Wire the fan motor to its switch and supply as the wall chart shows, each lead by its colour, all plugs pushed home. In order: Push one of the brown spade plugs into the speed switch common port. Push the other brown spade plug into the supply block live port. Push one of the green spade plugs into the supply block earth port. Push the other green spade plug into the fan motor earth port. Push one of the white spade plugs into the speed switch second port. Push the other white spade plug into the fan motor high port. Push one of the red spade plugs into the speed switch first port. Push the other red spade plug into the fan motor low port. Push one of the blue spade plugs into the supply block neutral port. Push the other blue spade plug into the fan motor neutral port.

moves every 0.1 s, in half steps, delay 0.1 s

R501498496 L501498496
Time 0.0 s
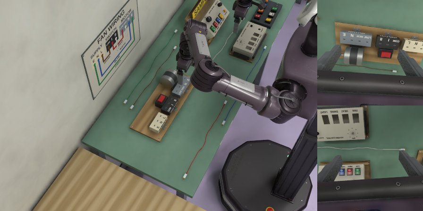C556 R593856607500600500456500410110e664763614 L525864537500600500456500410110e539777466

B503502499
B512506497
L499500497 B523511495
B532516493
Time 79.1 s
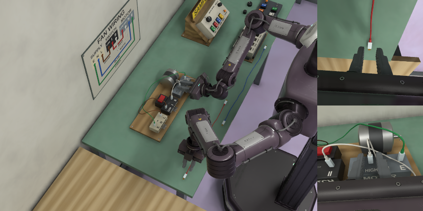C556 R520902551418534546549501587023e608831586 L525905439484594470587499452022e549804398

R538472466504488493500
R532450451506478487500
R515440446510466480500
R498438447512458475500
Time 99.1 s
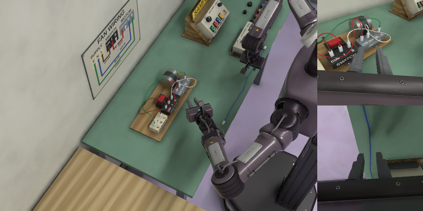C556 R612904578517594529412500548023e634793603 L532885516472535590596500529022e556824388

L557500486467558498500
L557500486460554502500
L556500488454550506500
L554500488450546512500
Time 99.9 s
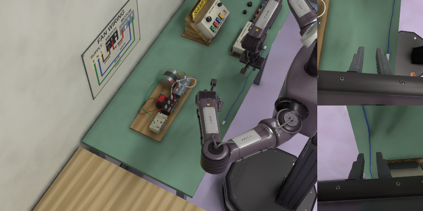C556 R612904578517594530412500548023e634792603 L558886511524586545589499454022e544808404

L557512486449506528500
L550520487452502527500
L542534488456500526500
L532546491461500523500e518474655
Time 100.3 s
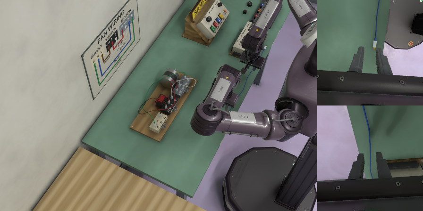C556 R612904578517594529412500548023e634793603 L569890507505600508587499451022e538796434

L519554491467500519500e529480635
L507556492475500513500e526504603
L502546492487500507500
L500532494
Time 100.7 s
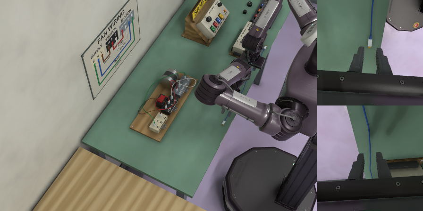C556 R612904579516594529412500548023e634792603 L573902506492599485587500451022e543794463

L499516496500502500500
hold
L503498499500500500500
hold
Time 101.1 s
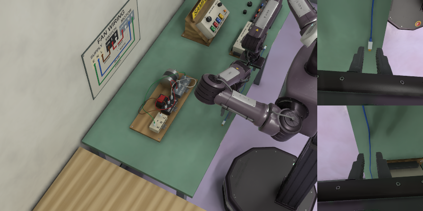C556 R612904578517594529412500548023e634792603 L572905506492598485587500451022e543796466

L501500498
L499510496
L500522494
L501528492
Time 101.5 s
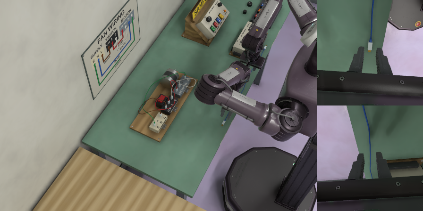C556 R612904578517594529412500548023e634792603 L572906506492598485587500451022e543797466

L500530494
L500530494
L498526493
L498520493
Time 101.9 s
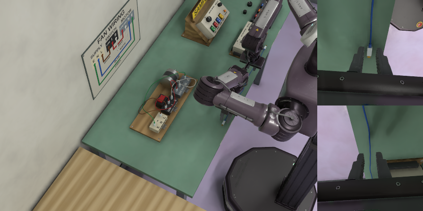C556 R612904578517594529412500548023e634792603 L572913505492598485587499451022e542801467

L499514496
L501506498
L503502499502498501500
hold
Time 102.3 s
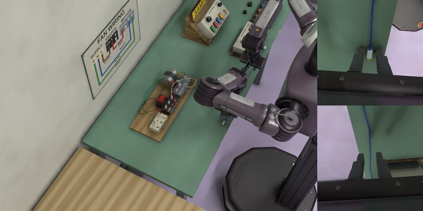C556 R612904578517594529412500548023e634792603 L572915504492598485587500451022e542803468

hold
L503502499500500500478
hold
hold
hold
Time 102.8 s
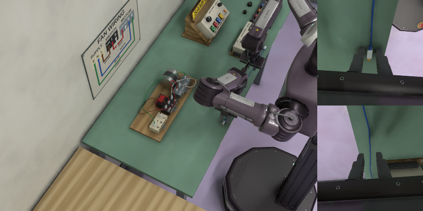C556 R612904578517594529412500548023e634793603 L572915504492598485588500452020e542803468

hold
hold
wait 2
L491492489
L481484475
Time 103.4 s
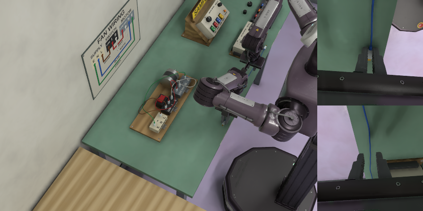C556 R612904578517594529412500548023e634792603 L572915504492598485588500452008e542803468

L465480451
L451482430
L444488419
L440494418e486502393
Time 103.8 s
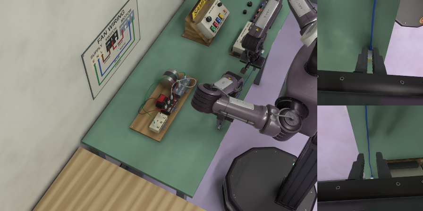C556 R612905579517594529412500548023e634792603 L566912497492599485588500452008e539799455

L440496418e493508389
L443498421e502510394
L450498432e507518404
L459498443e511514426
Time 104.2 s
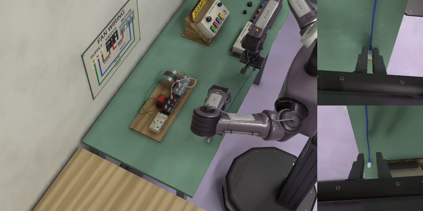C556 R612904578517594529412500548023e634793603 L551911477492599485588500452008e538800430

L472498462
L484498476
L493498489
L499498497
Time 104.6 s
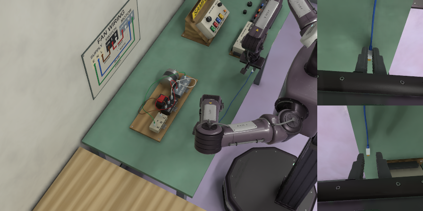C556 R612904578517594529412500548023e634793603 L544911467492599485588500452008e540801418

hold
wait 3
L500498500
hold
hold
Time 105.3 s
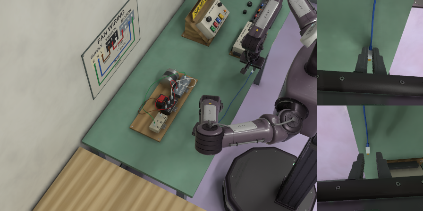C556 R612904578517594529412500548023e634793603 L543911467492599485588500452008e540801417

hold
R506510502502504501500
R510522503502508501500
R511530504500508500500
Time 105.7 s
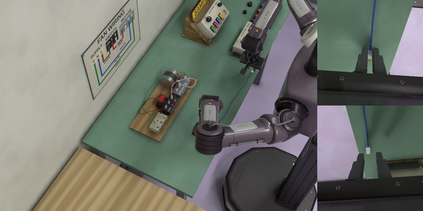C556 R613906578517594530413500550023e634793603 L543911467492599485588500452008e540801417

R511532506500508500500
R510530507
R508526507499504502500
R505518506
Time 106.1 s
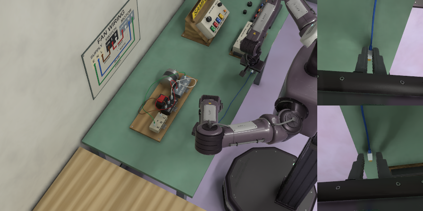C556 R614913580519594529416500554023e632798604 L543911467492599485588500452008e540801417

R503512503
R504506501e501512503
Re501510503
hold
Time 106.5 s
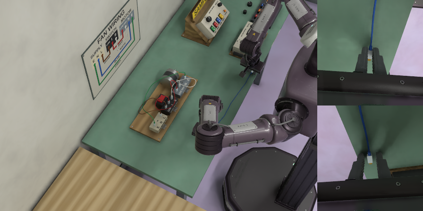C556 R615915581518594529416500555022e633800605 L543911467492599485588500452008e540801417

hold
hold
R503504499500500500478
L502498501
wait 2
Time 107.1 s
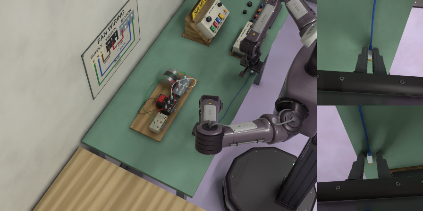C556 R615915581519594529416500555020e633800605 L543911467492599485588500452008e540801418

hold
hold
R501504503
hold
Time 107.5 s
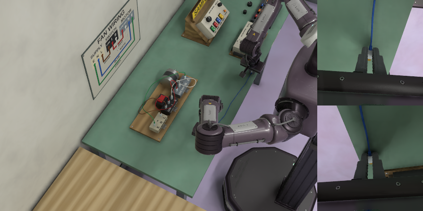C556 R615915580519594529416500555009e633800605 L543911467492599485588500452008e540801418

hold
R496486501 L497480503
R486466498499502502500 L489460509503498499500
R472442489491510508500 L481446515517482493500
R457428482481522513500 L473444519531464487500
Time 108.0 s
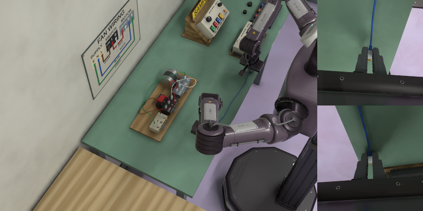C556 R613912581518594528417499555009e634798605 L542907468492599486588500452008e541799416

R443436474475532519500 L467454525542456486500
R431454468473536527500 L462470528546454487500e545544409
R424472468471538531500 L457480529549452492500
R426482468470540535500 L460486527549450497500
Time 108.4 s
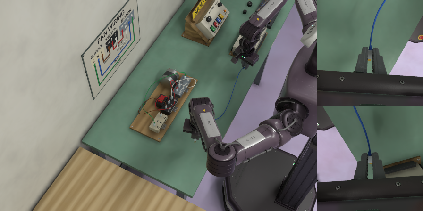C556 R600899575507599508431499572009e647794608 L534897474502599515598500482008e550804396

R431486468473542538500e549540518 L464490528549450503500
R434488469477542541500e546544514 L466492529550450507500
R436492471480542542500 L466494529551450512500
R436494471484544543500 L466494527549450518500
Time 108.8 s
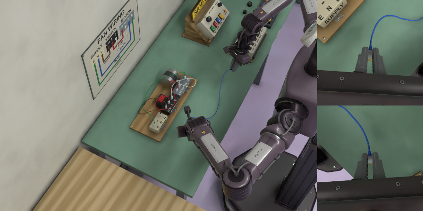C556 R584895568479597490458500591009e658802611 L525894480490586549598500521008e563814381

R434496469489544547500 L467496525544452520500
R434496469493544548500 L467496523539456523500
R434496471496542547500 L472498523533462523500
R432496470498540546500 L476498522527468521500
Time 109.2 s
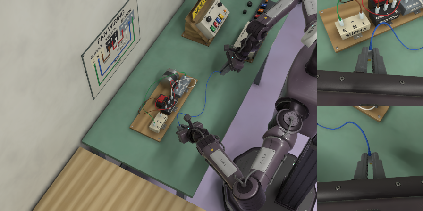C556 R569894562445583495491499600009e660809613 L517893486457563565584500554008e571818375

R431496468503540545500e410532486 L479498521523470520500e458526535
R431498468507540544500 L478500518521470521500
R426498468510540541500 L473502519522468524500
R423502472513538538500 L473502521520470523500
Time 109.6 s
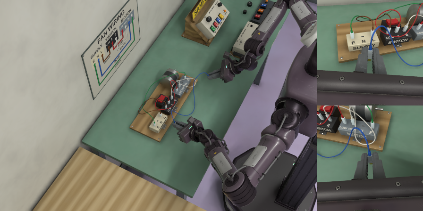C556 R553893556422560517522500598009e642816610 L511893490434543562569501573008e562822382

R417508482513532533500 L465506525517470524500
R417514497512526527500 L457512529516472524500
R424514514508516515500 L450512532510480516500
R440514525 L447510536504492508500
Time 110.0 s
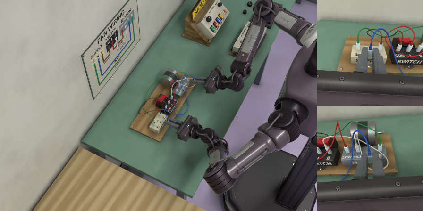C556 R534895552417537543546500589009e615824595 L502895495416522550551500586008e550837400

R459508523 L457504530
R474504515 L473502519
R489500507 L487500507500500500500
hold
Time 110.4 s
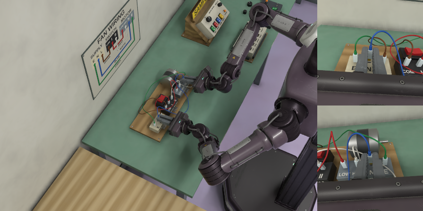C556 R524898557418535545548500588009e613827592 L493897501414518547548500588008e547840407

R503498499
R503500499501500503500
R502500501
R502498501500500500500
